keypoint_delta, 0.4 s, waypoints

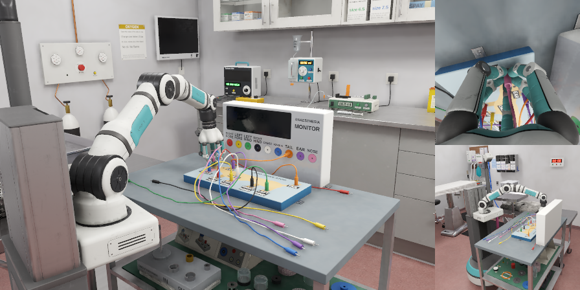R -26 485 1553, 10 99 -4, 94 -10 -31, 11, tips 0 -15 144, 14 -4 143, 8 11 144, -8 10 143, -13 -4 144. Base. Camera 537, -1 26 97, 100 2 0

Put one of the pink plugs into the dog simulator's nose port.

R500479500488502504513499496t500494502i506497503m504506502r496507503l494498503 B500500500
